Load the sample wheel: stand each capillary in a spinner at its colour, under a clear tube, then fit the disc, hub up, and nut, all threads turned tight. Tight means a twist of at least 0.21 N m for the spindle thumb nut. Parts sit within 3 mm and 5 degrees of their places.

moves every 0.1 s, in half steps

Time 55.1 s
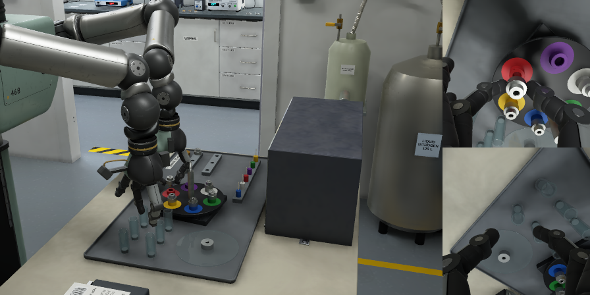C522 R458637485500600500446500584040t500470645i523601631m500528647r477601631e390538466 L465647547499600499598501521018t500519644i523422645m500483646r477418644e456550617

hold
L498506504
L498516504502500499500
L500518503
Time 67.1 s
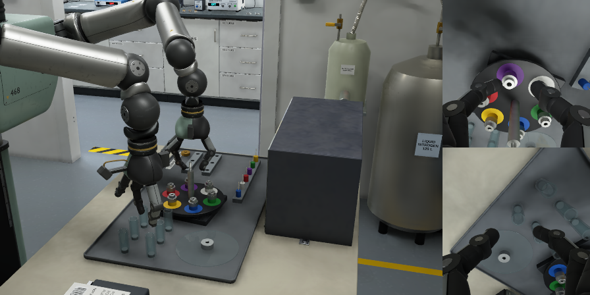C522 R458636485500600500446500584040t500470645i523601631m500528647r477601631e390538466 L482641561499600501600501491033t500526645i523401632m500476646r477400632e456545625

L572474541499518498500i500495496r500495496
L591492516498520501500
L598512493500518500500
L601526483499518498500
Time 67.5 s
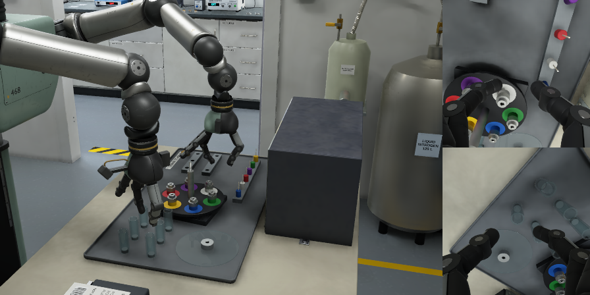C522 R458637485500600500446500584040t500470645i523601631m500528647r477601631e390538466 L502641564498600500597502477033t500527645i523397629m500476646r477398630e456546621

L583538489498520497500
L564544498498520497500
L538542503498516497500
L512530503498512497500
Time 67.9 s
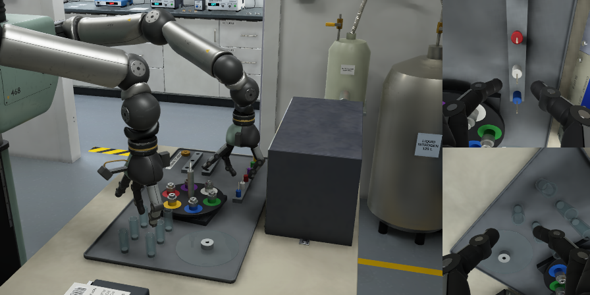C522 R458637485500600500446500584040t500470645i523601631m500528647r477601631e390538466 L515650563499600499593500464033t500527645i523397629m500476646r477398630e455557608

L501516504
hold
hold
hold
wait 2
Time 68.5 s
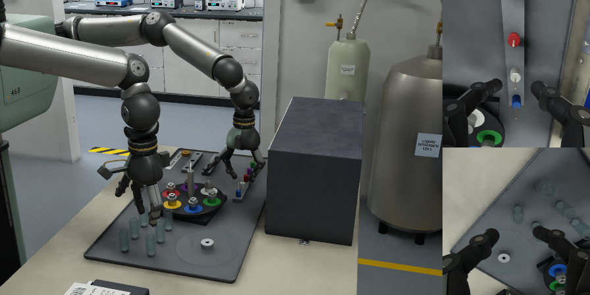C522 R458637485500600500446500584040t500470645i523601631m500528647r477601631e390538466 L515651563500600499593500462033t500527645i523397629m500476646r477398629e455558608

L494498505
hold
hold
hold
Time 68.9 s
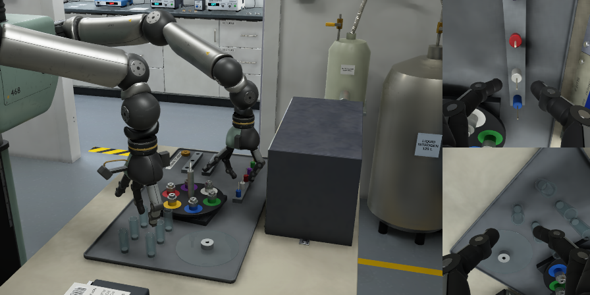C522 R458637485500600500446500584040t500470645i523601631m500528647r477601631e390538466 L514651563500600499593499463033t500527645i523397629m500476646r477398629e455557609

R501500512 L497510502t500497500m500503500
R505502526 L498522504t500493500m500506500
R511508547 L496526505t500490500m500509500e496534485
R517514568 L496522505t500494500m500505500e500534490
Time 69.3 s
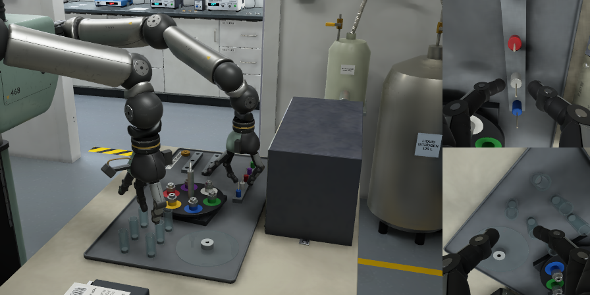C522 R460638490500600500446500584040t500470645i523601631m500528647r477601631e393539469 L514655563500600499593500462023t500521645i523397629m500481646r477398629e456561608

R520520581 L495516504500500500500t500496499i500501501m500506499r500501500e499526488
R522522587 L496508505t500499500i500500499m500501500r500500499e499522488
R517522578 L497502502t500496500m500503500r500499499e495514486
R515516565 Li500499499m500503501e497506490
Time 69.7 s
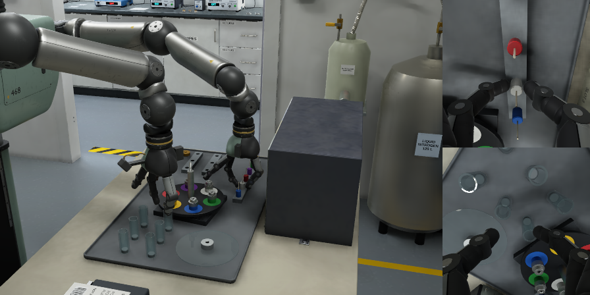C522 R465643508500600500446500584040t500470645i523601631m500528647r477601631e402542477 L515658564500600499593500463015t500518645i523400631m500485646r477398629e456564608

R509512541 L496496501t500499500m500501500
R504508525 L497492502t500496499i500498498m500506498r500502502
R500504510 L496478501t500493497i500502502m500512495r500506505
L493462501i500506505r500506505
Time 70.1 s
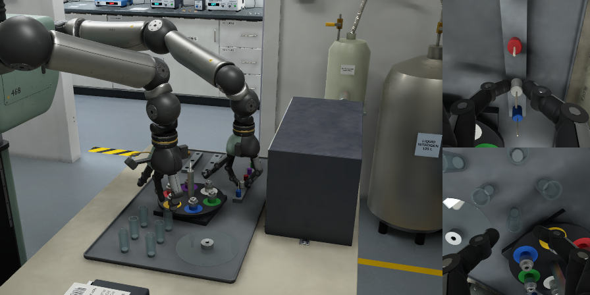C522 R466645514500600500446500584040t500470645i523601631m500528647r477601631e405544481 L515656563500600499593500462011t500515645i523401632m500487646r477399631e456562608

R497498500 L481446495t500496498i500507505m500506498r500506505
L462438487t500497499i500505504m500504499r500506505
L439442474r500506505
L421456463t500497499i500502501r500505504
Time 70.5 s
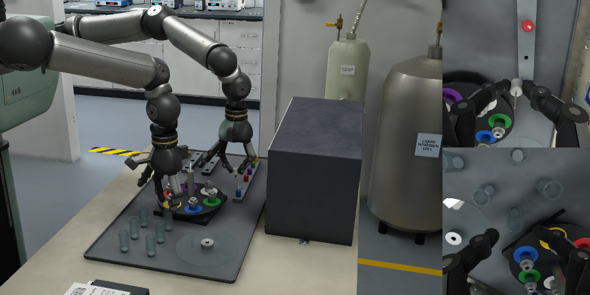C522 R466645514500600500446500584040t500470645i523601631m500528647r477601631e405544481 L507644560500600499593499462011t500515644i523407637m500487646r477406637e456553613

L419474461t500496499i500500499m500506498r500501501
L429486464i500500499
L448496475i500503502
L469500486i500506504r500499499
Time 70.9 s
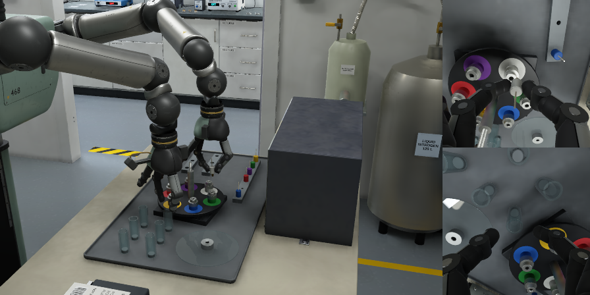C522 R466645514500600500446500584040t500470645i523601631m500528647r477601631e405544481 L493640552500600499593499462011t500515644i523408637m500487646r477408638e455549615

L486500495
hold
hold
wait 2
L497500500
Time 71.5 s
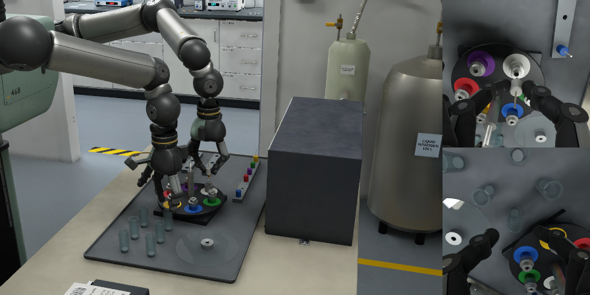C522 R466645514500600500446500584040t500470645i523601631m500528647r477601631e405544481 L491640551500600499593500463011t500515645i523414641m500487646r477410640e455549614

hold
hold
L498498501
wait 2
L498508504500500503500
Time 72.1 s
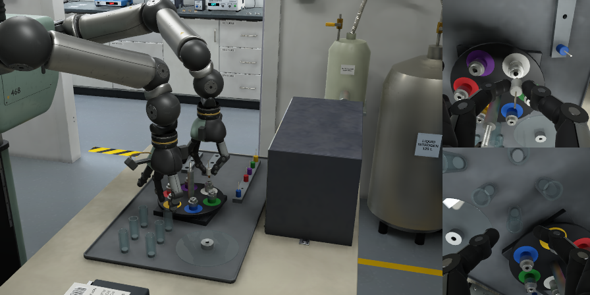C522 R466645514500600500446500584040t500470645i523601631m500528647r477601631e405544481 L491641551499600499593500462011t500515645i523414641m500487646r477410640e455549614

L498516504499500508500
L500518503
L498518501
L497514502
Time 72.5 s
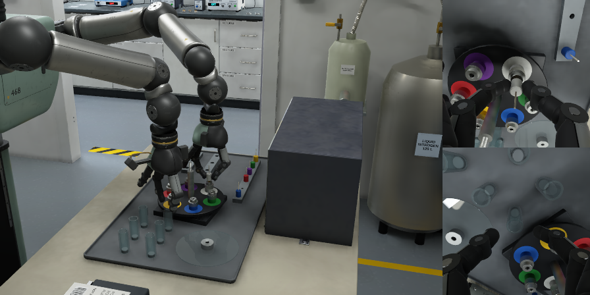C522 R466645514500600500446500584040t500470645i523601631m500528647r477601631e405544481 L491645551496600499593503462011t500515645i523414641m500487646r477410640e455552613

L497512502
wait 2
Lm500507498
Lm500506498
R498502501t500502500i500502498m500498500r500502498 Lt500497499m500505498r500497498
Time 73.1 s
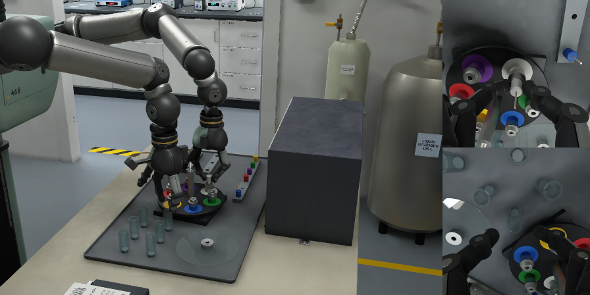C522 R466645514500600500446500584040t500470645i523601631m500528647r477601631e405544481 L491646551496600499593503463010t500515645i523414641m500487646r477410640e456553613

R498512501t500505500m500495500 L497500502500498500500t500499500m500501500r500499499
R499524498t500509500m500491500 L497500502500496500500t500501500m500499500r500501500
R499528498i500502498m500495500r500502498 Lr500501501e497498490
R500528500m500495500 Lt500501500m500499500
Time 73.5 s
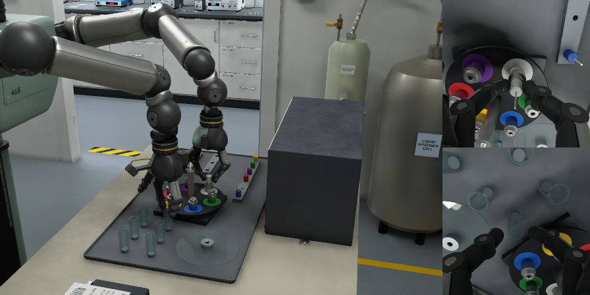C522 R466649513500600500446500584026t500477645i523600631m500521647r477600631e406547481 L491646551496600499593503464013t500516645i523414641m500486647r477411640e456553613

R498520501m500498500 Lt500501500m500499500
R496510501t500503499i500502498m500494498r500502498 L498496501t500504500m500497500
Rt500501500m500499500 L498492501t500507500i500495497m500493500r500496497
Rt500501500m500498500 L498484504t500508500i500489493m500492500r500492494
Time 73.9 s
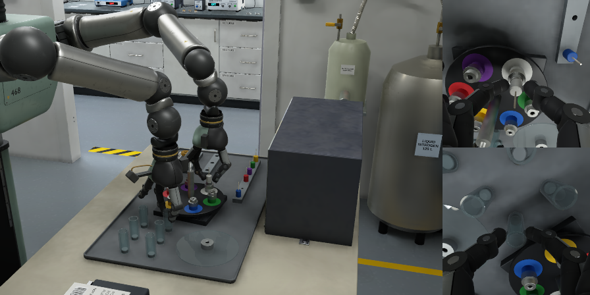C522 R466653513500600500446500584021t500480645i523600632m500518646r477600632e407549481 L491646551496600499593503464019t500519645i523413641m500483647r477410639e455552613

R498498501t500505498i500502499m500493498r500502499 L503466508i500487491r500492494
R498494501t500509497i500498501m500488495r500498501 L512454519500498500500i500490492r500492494
R498480501t500510497i500494504m500486495r500494504 L532462541502496499500r500494495
R500462503i500494505r500494505 L550480565500496497500i500496496r500496496
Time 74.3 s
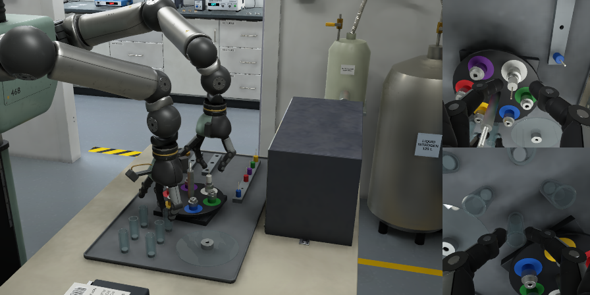C522 R466651513500600500446500584018t500481644i523597634m500517646r477597634e406548481 L495638555496600499594503465030t500525645i523402633m500477647r477401632e455548615

R511442517499496498500i500493505r500493505 L561502579499496498500
R525430536499492498500i500493504r500493504e510462543 L564522582499496498500i500496496r500497497
R542428551500488500500i500493504r500493504 L565534581500496497500
R556438560501486502500i500493504r500493504 L562538576500496497500r500496496
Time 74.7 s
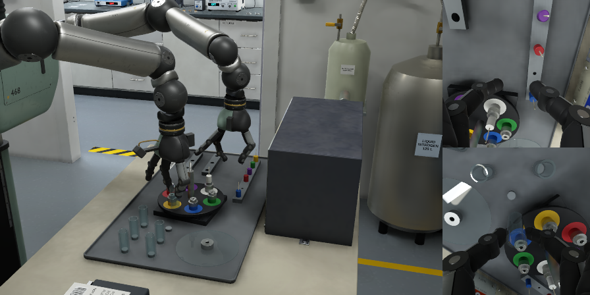C522 R472637520500600500442500581018t500481644i523589639m500517646r477588639e408540489 L510642573498600498595502468031t500525645i523402633m500477647r477401632e458551623

R568446561500486500500i500493504r500493504 L555540568500496497500r500496496
R572454561500486500500i500493504r500493504 L545536559502496496500i500494494
R567458570500484500500i500493503r500493503 L529526541
R554464577499484498500 L516516523500498497500i500496496
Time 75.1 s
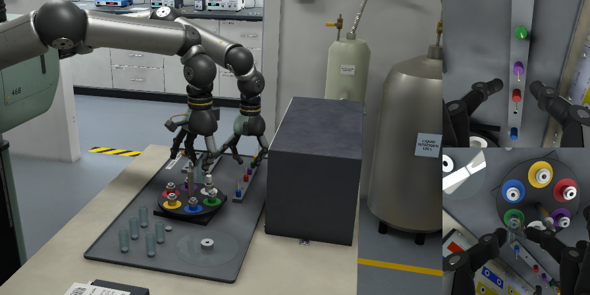C522 R488627534499600501433499574017t500481644i523581644m500517646r477581644e416540513 L521650585499600499596500471031t500525645i523401633m500477647r477401632e459557625

R527474580499486498500 L503508510i500496496
R503484576499486498500
R492498552500488497500 Li500496496
R491506525502492499500
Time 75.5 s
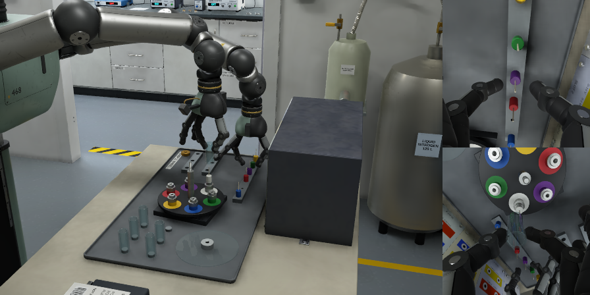C522 R492623550500600500425500566017t500481644i523578645m500517646r477578645e417542530 L522652587500600499596500471031t500525645i523402633m500477647r477401632e459558626

R493506508
R496502501500498500500
Li500496496
hold
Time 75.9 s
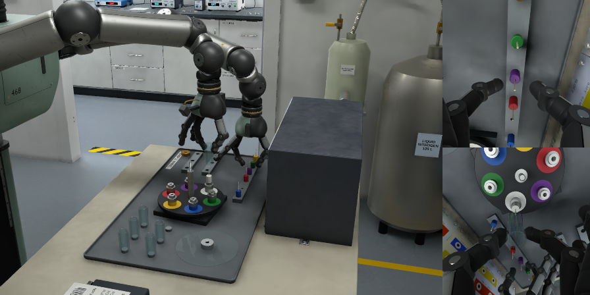C522 R492624551500600500424500565017t500481644i523578645m500517646r477578645e417542531 L522652587500600499596500471031t500525645i523402633m500477647r477401632e459558626

hold
Li500494494
R494500495
R492500493 L493496498i500496496
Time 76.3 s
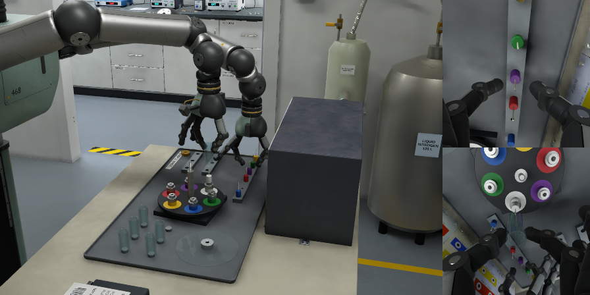C522 R491624551500600500424500565017t500481644i523578645m500517646r477578645e417542530 L522652587500600499596500471031t500525645i523401633m500477647r477401632e459558626

L493496498i500496496
hold
Li500496496
hold
R495500496
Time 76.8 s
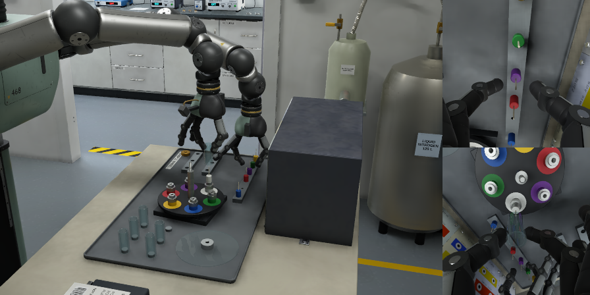C522 R491624551500600500424500565017t500481644i523578645m500517646r477578645e417542529 L521651586500600499596500471031t500525645i523402633m500477647r477401632e459558626

R493510498501500502500
R493522498 Li500496496
R496532498501500502500
R496536498
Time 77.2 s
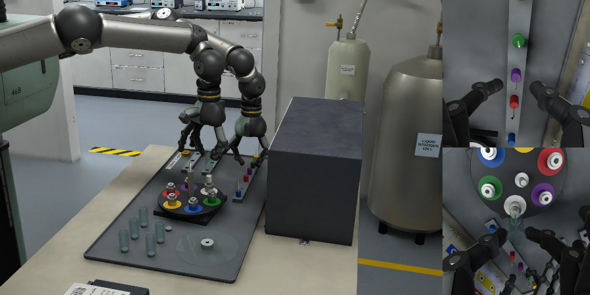C522 R491630551499600501424498565017t500481644i523578645m500517646r477578645e418544529 L521651586500600499596500471031t500525645i523402633m500477647r477401632e459558626

R494534499
R494532499 Li500494494
R494528499
R496522498 Li500496496
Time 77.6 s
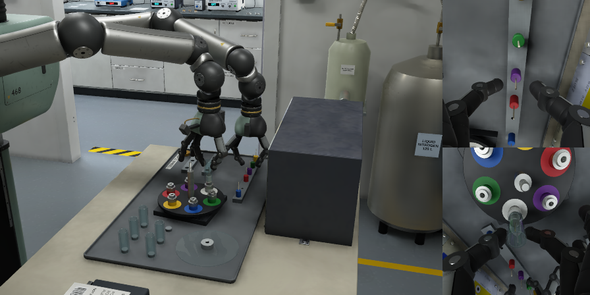C522 R491637551499600501424498565017t500481644i523578645m500517646r477578645e419548528 L521651586500600499596500471031t500525645i523401632m500477647r477401632e459558626

R496518498 Li500496496
R496512498
Li500496496
R493502498
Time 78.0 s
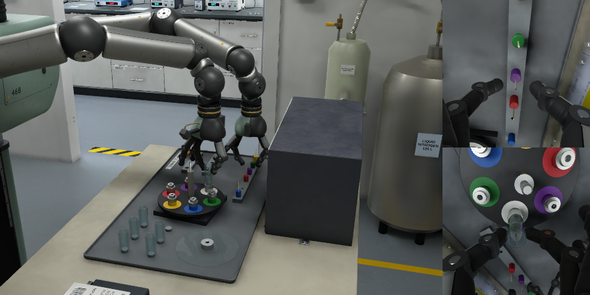C522 R491640551499600501424499565017t500481644i523578645m500517646r477578645e420550528 L521651586500600499596500471031t500525645i523402633m500477647r477401632e459558626

hold
R496498498
Li500496496
hold
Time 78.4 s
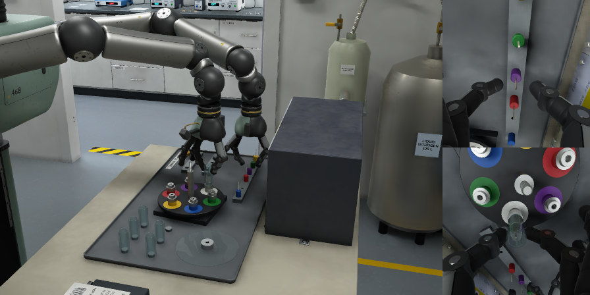C522 R491640551499600501424498565017t500481644i523578645m500517646r477578645e420550528 L521651586500600499596500471031t500525645i523402633m500477647r477401632e459558626

hold
hold
Li500496496
R494498499
hold
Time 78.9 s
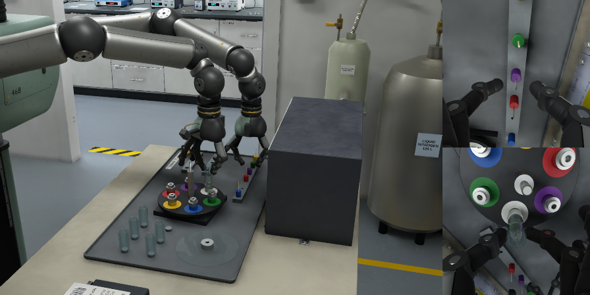C522 R491640551499600501424499565017t500481644i523578645m500517646r477578645e420550527 L521651586500600499596500471031t500525645i523402633m500477647r477401632e459558626

hold
R496498498500498500500t500506498m500490497 L496508501t500499500i500495496m500502500r500497497
R496498498500496500500t500502499m500497499 L496520501500498500500t500495500m500505500
Rt500499500m500501500 L496524501t500492500m500509500
